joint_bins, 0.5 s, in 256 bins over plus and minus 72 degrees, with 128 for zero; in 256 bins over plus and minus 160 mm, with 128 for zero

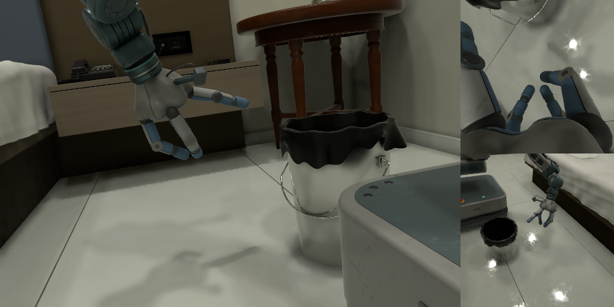R joints 66 -21 86 47 40 45 -79, 341 -601 241, -37 -27 -89, 92 3 -40, 128, tips 0 -126 136, 21 0 158, 0 21 158, -21 0 158. Torso joints 131. Camera 399 126 384, -17 -96 -23, -97 20 -12

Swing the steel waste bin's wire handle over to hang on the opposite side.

130 125 128 127 128 129 128 204 128 128 128 128 128 128 128 128 128 128 128 128 105
